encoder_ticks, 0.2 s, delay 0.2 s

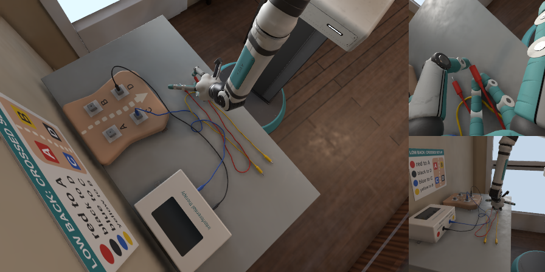R joints -3 63 108 -62 49 -11, 439 -146 22, -22 -68 -70, 21 67 -72, 18, tips 0 -33 147, 113 -37 129, 7 7 148, -6 6 147, -113 -37 129. Torso joints 760. Base. Camera 828 104 804, -29 -10 -95, -64 76 11
2012,2766,3279,1342,2608,1928,18,0,-33,147,113,-37,129,7,7,148,-6,6,147,-113,-37,129,760,0,0,2048

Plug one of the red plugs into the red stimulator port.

2014,2767,3279,1340,2607,1927,16,0,-33,147,113,-36,129,4,6,146,-4,6,147,-113,-37,129,760,0,0,2048
